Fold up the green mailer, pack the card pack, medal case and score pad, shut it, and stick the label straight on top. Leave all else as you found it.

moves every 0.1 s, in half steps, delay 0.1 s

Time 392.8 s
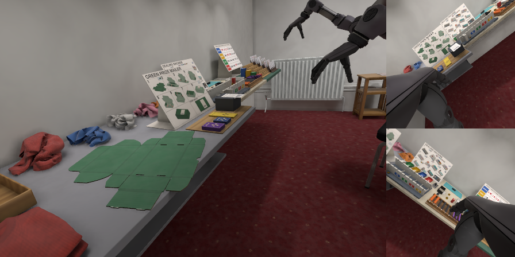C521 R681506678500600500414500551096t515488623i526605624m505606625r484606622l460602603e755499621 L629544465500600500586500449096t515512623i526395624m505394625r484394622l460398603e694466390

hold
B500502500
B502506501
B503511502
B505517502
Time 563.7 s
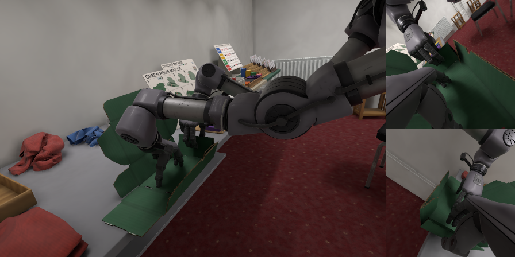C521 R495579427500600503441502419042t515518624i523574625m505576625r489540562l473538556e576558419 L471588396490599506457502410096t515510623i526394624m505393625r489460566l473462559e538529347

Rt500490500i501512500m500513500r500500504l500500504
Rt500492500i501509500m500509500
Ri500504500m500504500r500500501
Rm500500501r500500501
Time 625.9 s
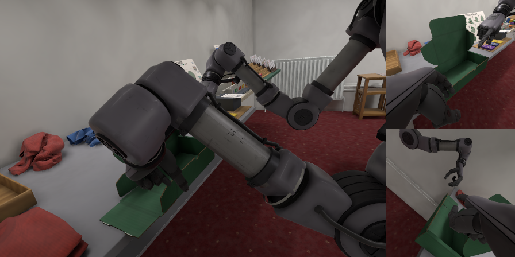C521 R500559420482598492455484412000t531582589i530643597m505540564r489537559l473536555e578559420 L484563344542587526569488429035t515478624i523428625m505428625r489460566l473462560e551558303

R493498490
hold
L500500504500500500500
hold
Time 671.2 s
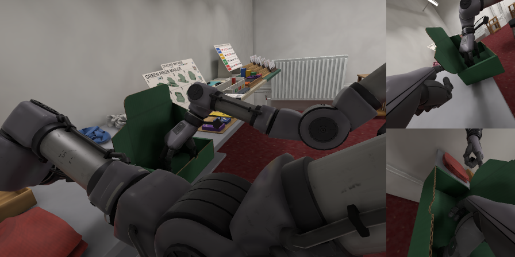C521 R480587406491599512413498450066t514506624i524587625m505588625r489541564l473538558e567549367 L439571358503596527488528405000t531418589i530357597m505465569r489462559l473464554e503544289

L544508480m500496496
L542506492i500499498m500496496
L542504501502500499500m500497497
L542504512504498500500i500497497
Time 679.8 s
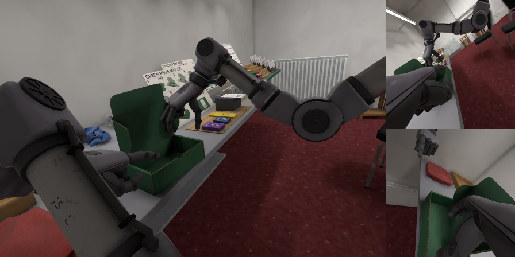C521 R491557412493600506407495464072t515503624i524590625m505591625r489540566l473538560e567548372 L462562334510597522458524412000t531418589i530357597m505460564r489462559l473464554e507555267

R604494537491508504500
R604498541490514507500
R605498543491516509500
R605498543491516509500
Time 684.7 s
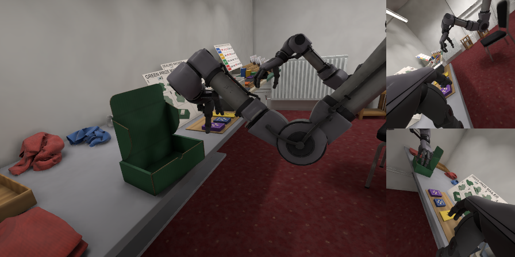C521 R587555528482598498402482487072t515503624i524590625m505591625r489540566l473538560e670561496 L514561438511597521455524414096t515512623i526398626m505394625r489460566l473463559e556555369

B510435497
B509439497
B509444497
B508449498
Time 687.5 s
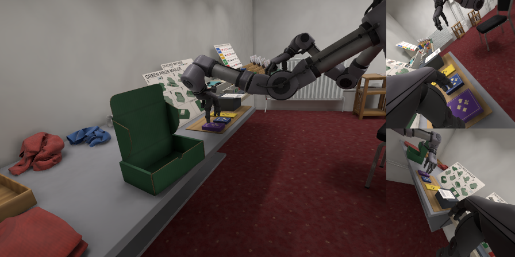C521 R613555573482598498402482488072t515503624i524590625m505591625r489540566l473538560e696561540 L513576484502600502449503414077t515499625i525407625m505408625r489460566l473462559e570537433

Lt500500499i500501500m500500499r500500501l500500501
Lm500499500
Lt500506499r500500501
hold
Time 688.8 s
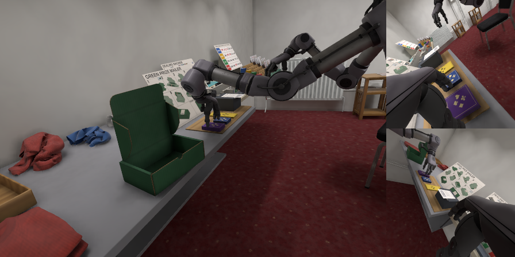C521 R613555573482598498402482488072t515503624i524590625m505591625r489540566l473538560e696561540 L512582483502600502451503413075t515498624i525409625m505408626r489460566l473462560e570538432

L500520500
L500518500
L500512500
L500504500500498500500
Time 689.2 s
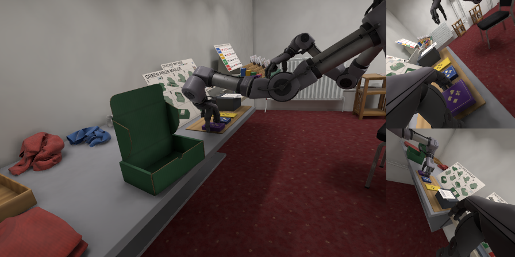C521 R613555573482598498402482488072t515503624i524590625m505591625r489540566l473538560e696561540 L512587483502600502451503413075t515498624i525409625m505408625r489460566l473462560e570538432

hold
hold
Lt500497500i500502500m500502500
Lt500493500i499506500m500505500
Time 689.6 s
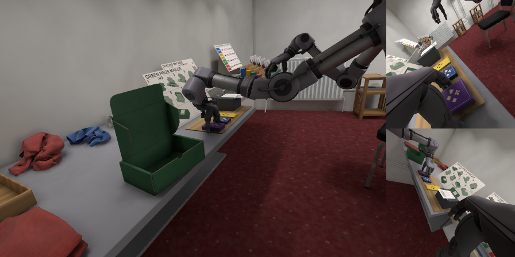C521 R613555573482598498402482488072t515503624i524590625m505591625r489540566l473538560e696561540 L512587483502600503452503412074t515498624i525409625m505408625r489460566l473462560e570539432

hold
Lt500494500i499506500m500505500
Lt500495500i500499500m500505500
Lt500495500m500505500
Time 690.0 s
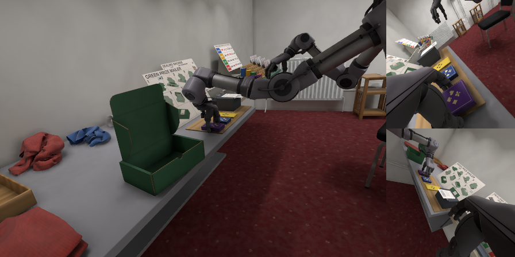C521 R613555573482598498402482488072t515503624i524590625m505591625r489540566l473538560e696561540 L512587483502600503452503412061t515489624i524414625m505413625r489460566l473462560e570539432

Lt500496500m500505500
Lt500496500m500505500
Lt500496500m500500501
Lt500500501i500501500
Lt500496500i500504500m500503500r500500499l500500499
Lt501491499i500506500m500506499r500500497l500500497
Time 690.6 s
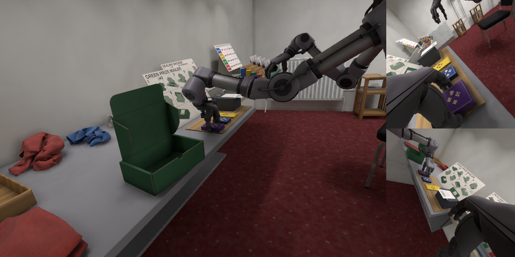C521 R613555573482598498402482488072t515503624i524590625m505591625r489540566l473538560e696561540 L512586483501600503452503412059t515487625i524413625m505414626r489460566l473462560e570539432

Lt501487498i500506500m500507499
Lm500507499r500500497
Lt500488498i500507500m500508499r500500497l500500498
Lm500509499r500500497l500500498
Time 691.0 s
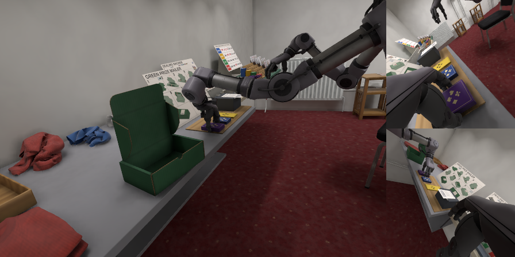C521 R613555573482598498402482488072t515503624i524590625m505591625r489540566l473538560e696561540 L512587483501600502452503412055t515485624i524415625m505415625r489460562l473462557e570539432

Lr500500497l500500498
L500494500t501487499r500500497l500500498
L500486500
L500476500i500505500m500507499r500499497l500499498
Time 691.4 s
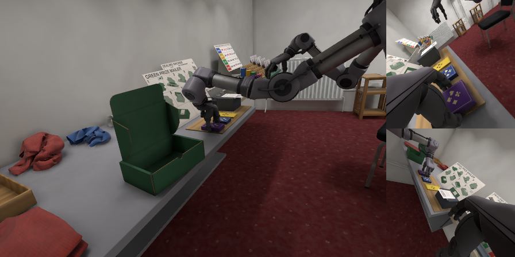C521 R613555573482598498402482488072t515503624i524590625m505591625r489540566l473538560e696561540 L512585483502600502452503412055t515486624i524416625m505416625r489460559l473462554e570539432

L500474500
L500482500
Lr500499499l500499498
hold
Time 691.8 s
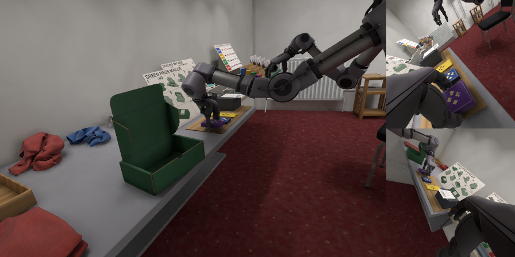C521 R613555573482598498402482488072t515503624i524590625m505591625r489540566l473538560e696561540 L512582483501600502452503412055t515485624i524416625m505416625r488459556l473461553e570539431

hold
L500460489500484500500
L501424473500470500500
L499422450500462500500
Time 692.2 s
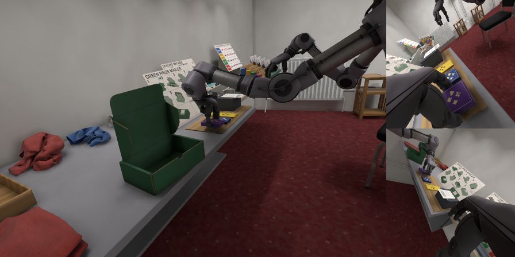C521 R613555573482598498402482488072t515503624i524590625m505591625r489540566l473538560e696561540 L512576481501600502459503409055t515485625i524416625m505415625r488458556l472460551e571542427

L494444433500462500500
L489468413500462500500
L485488399499462498500
L481498390501460497500
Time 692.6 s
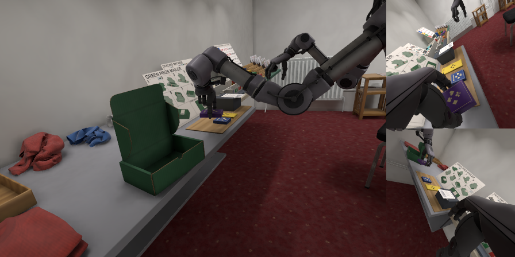C521 R613555573482598498402482488072t515503624i524590625m505591625r489540566l473538560e696561540 L511566466500600502485502401055t515485625i524416625m505415625r488458556l472460551e572547406

L481498390502462499500
L481496390500462500500
L481496394500462500500
L478496396500462500500
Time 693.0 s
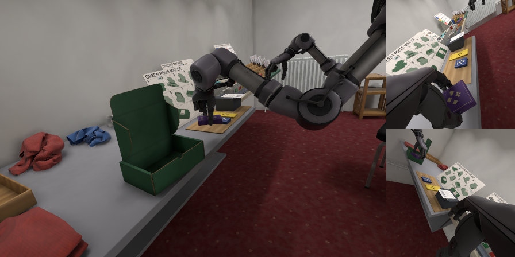C521 R613555573482598498402482488072t515503624i524590625m505591625r489540566l473538560e696561540 L506566440499600502518502402055t515485625i524416625m505415625r488458556l472460551e575543376

L476496401500464500500
L464498415500462500500
L453500429502462499500
L449502440502462499500
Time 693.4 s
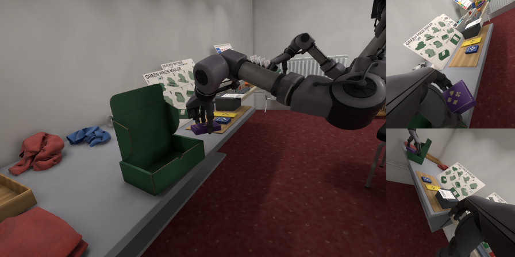C521 R613555573482598498402482488072t515503624i524590625m505591625r489540566l473538560e696561540 L500565423499600502540502409055t515485625i524416625m505415625r488458556l472460551e577531358

L447502440500462500500
L446504448498462501500
L437504462499462503500
L422508498499462503500
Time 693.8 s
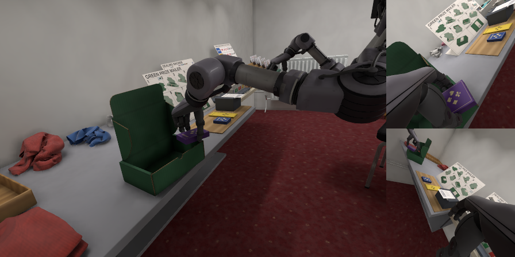C521 R613555573482598498402482488072t515503624i524590625m505591625r489540566l473538560e696561540 L489566411499600502564502423055t515485625i524416625m505415625r488458556l472460551e576531358

L416518527498464501500
L444540536500478500500
L477560521498492501500
L495572504
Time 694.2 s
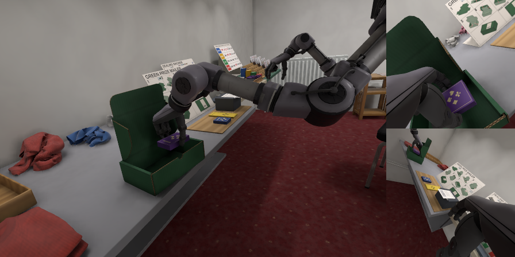C521 R613555573482598498402482488072t515503624i524590625m505591625r489540566l473538560e696561540 L475574415499600502579502438055t515485625i524416625m505415625r488458556l472460551e571540378

L499572503
L498554505
L498530505
L498518501
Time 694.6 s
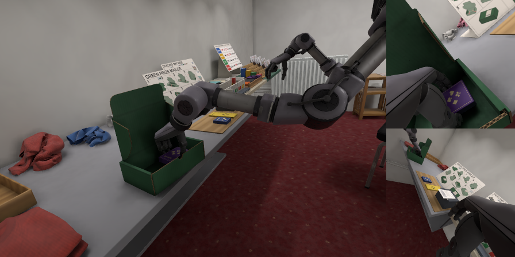C521 R613555573482598498402482488072t515503624i524590625m505591625r489540566l473538560e696561540 L475584415498600502579502438055t515485625i524416625m505415625r488458556l472460551e572543382

L499516498
L500510500
L501504502
hold
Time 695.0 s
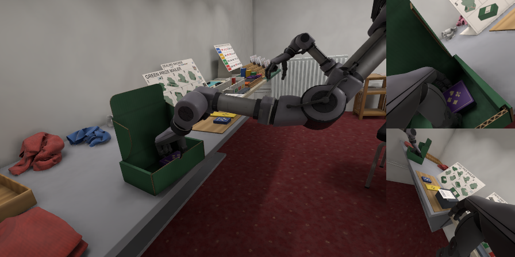C521 R613555573482598498402482488072t515503624i524590625m505591625r489540566l473538560e696561540 L474587415498600501579502438055t515485625i524416625m505416625r488458556l472460551e572543382

hold
L500500500
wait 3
Lt500492499i500503500m500504500r500499500
Lt500499500i500501500m500501500r500499500
Lt500501500i500499500m500499500r500501500
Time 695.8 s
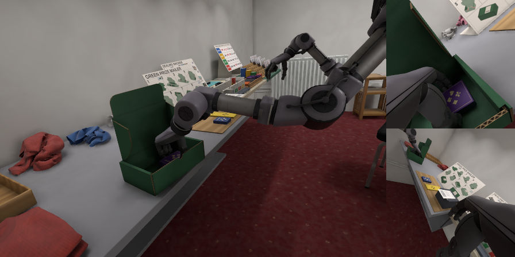C521 R613555573482598498402482488072t515503624i524590625m505591625r489540566l473538560e696561540 L474587415498600501579502438056t515486625i524416625m505415625r488457556l472460551e572543382

Lr500501500
Lt500501500i500499500m500499500
Lt500501500i500499500m500499500
Lt500505500i500496500m500496500
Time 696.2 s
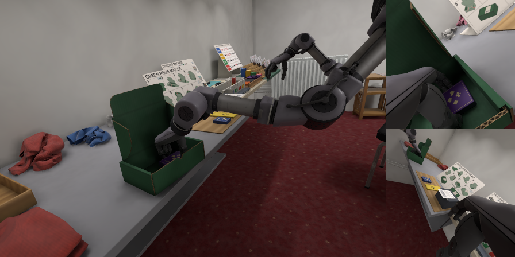C521 R613555573482598498402482488072t515503624i524590625m505591625r489540566l473538560e696561540 L474587415498600501579502438058t515487625i524414625m505413625r488458556l472460551e572543382

Lt500511500i501494500m500494500r500501504l500501503
Lt500512500r500501505l501502505
Lt500510499i500499500m500499500r500501508l501502506
Lt500502500l500501505
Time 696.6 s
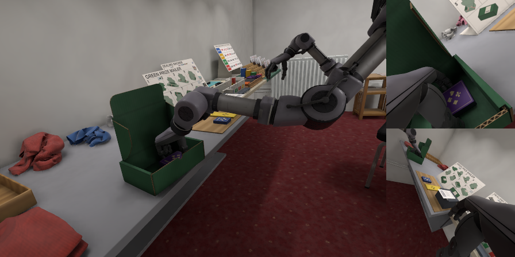C521 R613555573482598498402482488072t515503624i524590625m505591625r489540566l473538560e696561540 L474587415498600501579502438076t515500624i525409625m505408625r489460563l473463557e572543382

Lt500498500m500502500r500500504
L500498500i500501500r500500502l500500502
L501496502
L501488502t500499500
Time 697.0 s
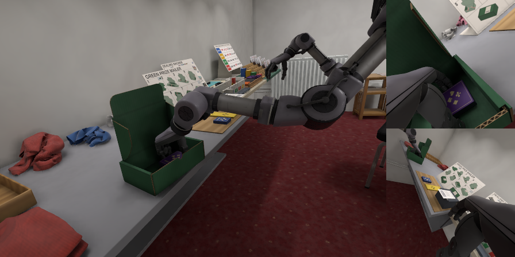C521 R613555573482598498402482488072t515503624i524590625m505591625r489540566l473538560e696561540 L475586415498600501579502438072t515497624i524410625m505410625r489460566l473463559e572543382

L500476500t500499500
L499454498
L503424497
L515410489500504500500
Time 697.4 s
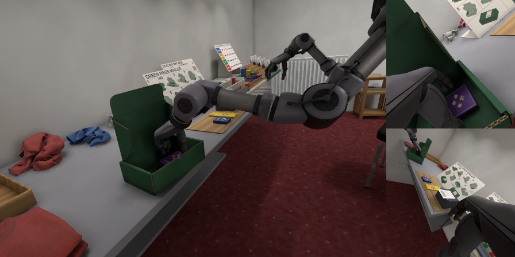C521 R613555573482598498402482488072t515503624i524590625m505591625r489540566l473538560e696561540 L475577415498600501579502438072t515497624i524410625m505410625r489460566l473463559e572541379

L540430478500514500500
L565460473500524500500
L576480484501534497500
L573490507501538497500
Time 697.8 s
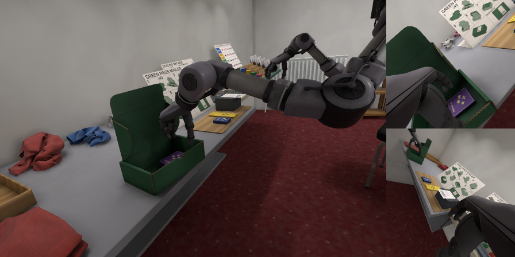C521 R614555573482598498402482488072t515503624i524590625m505591625r489540566l473538560e696561540 L488566411498600501565502424072t515497624i524410625m505410625r489460566l473463559e576532360

L562494536502538499500
L555498554502538499500
L552500562501538497500
L549500566501538497500
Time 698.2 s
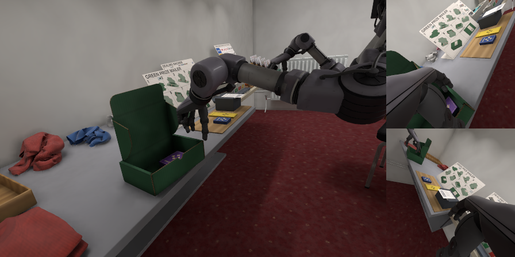C521 R613555573482598498402482488072t515503624i524590625m505591625r489540566l473538560e696561540 L498565421498600502546502411072t515497624i524410625m505410625r489460566l473463559e577531357

L547502571501536497500
L543502577500534500500
L541504591500532500500
L535506598502530499500
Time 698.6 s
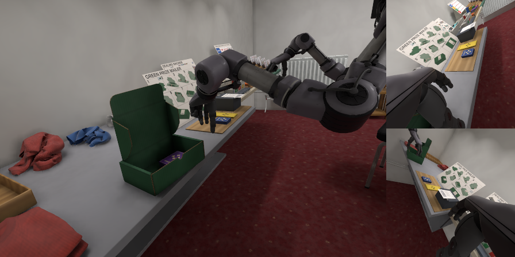C521 R613555573483598498402482488072t515503624i524590625m505591625r489540566l473538560e696561540 L509566440499600502519502402072t515497624i524410625m505410625r489460566l473463559e576542371

L533506603501530497500
L534506601499530498500
L535506603498530501500
L534506601500528500500
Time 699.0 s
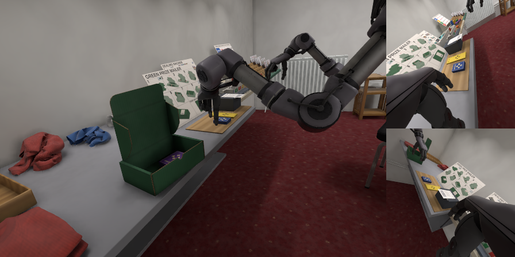C521 R613555573483598498402482488072t515503624i524590625m505591625r489540566l473538560e696561540 L515567459500600502500502400072t515497624i524410625m505410625r489460566l473463559e576551397

L534506601500528500500
L535506603500530500500
L534506601500530500500
L533508599500530500500
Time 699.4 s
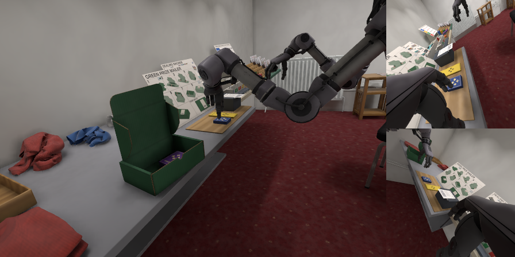C521 R613555573483598498402482488072t515503624i524590625m505591625r489540566l473538560e696561540 L523569483501600503476503403072t515497624i524410625m505410625r489460566l473463559e578552421

L529512594500530500500
L522520582500532500500
L508532562501534502500
L499534542501530502500
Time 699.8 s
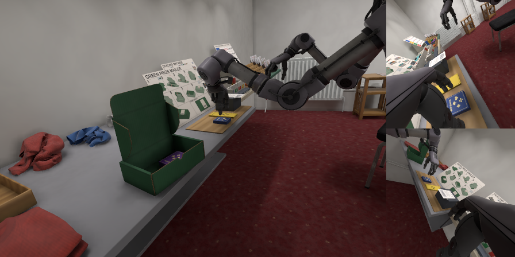C521 R613555573483598498402482488072t515503624i524590625m505591625r489540566l473538560e696561540 L526573498501600502456503410072t515497624i524410625m505410625r489460566l473463559e580545439

L496520521500516500500
L498506505
L500500500501500502500
hold
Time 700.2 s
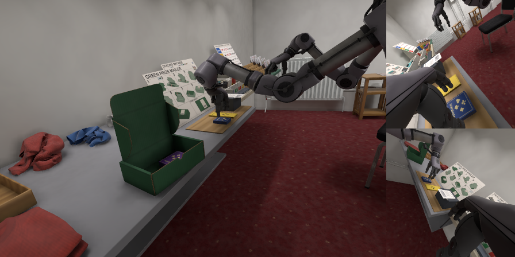C521 R613555573482598498402482488072t515503624i524590625m505591625r489540566l473538560e696561540 L526576500501600502449503414072t515497624i524410625m505410625r489460566l473463559e579542442

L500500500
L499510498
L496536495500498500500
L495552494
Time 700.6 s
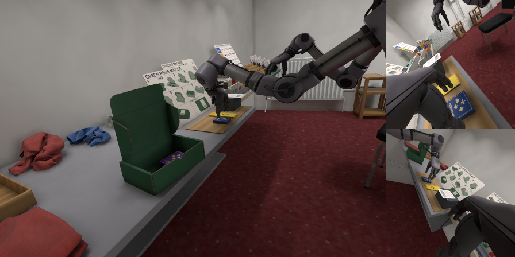C521 R613555573482598498402482488072t515503624i524590625m505591625r489540566l473538560e696561540 L526579500501600503450503413072t515497624i524410625m505410625r489460566l473463559e579543442

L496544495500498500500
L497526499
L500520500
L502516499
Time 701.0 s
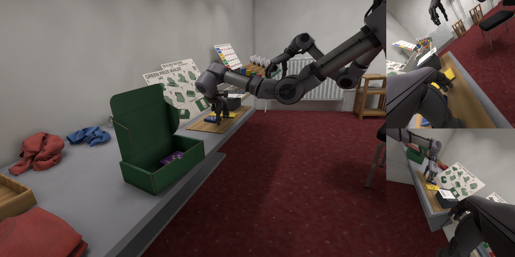C521 R613555573482598498402482488072t515503624i524590625m505591625r489540566l473538560e696561540 L525586499501600503451503413072t515497624i524410625m505410625r489460566l473463559e580544441

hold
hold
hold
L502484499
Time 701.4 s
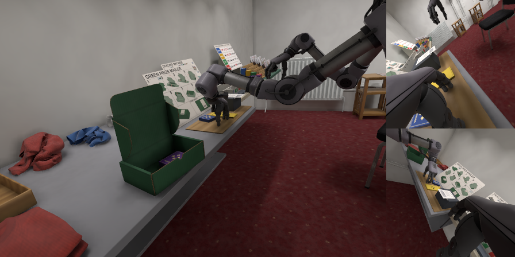C521 R613555573482598498402482488072t515503624i524590625m505591625r489540566l473538560e696561540 L525586499501600502451502413071t515496624i524410625m505410625r489460566l473463559e580544441

L502462499
L498446501
L498448501
L500466500
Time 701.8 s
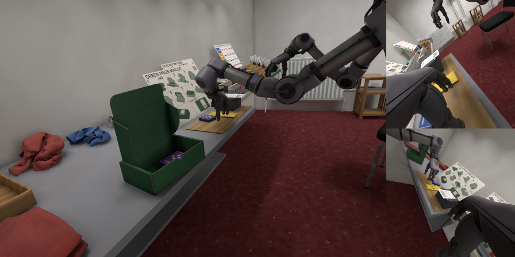C521 R613555573482598498402482488072t515503624i524590625m505591625r489540566l473538560e696561540 L525576500501600503451503413071t515496624i524410625m505410625r489460566l473463559e579543441

hold
hold
hold
L492498506500484500500t500502500i500498500m500498500
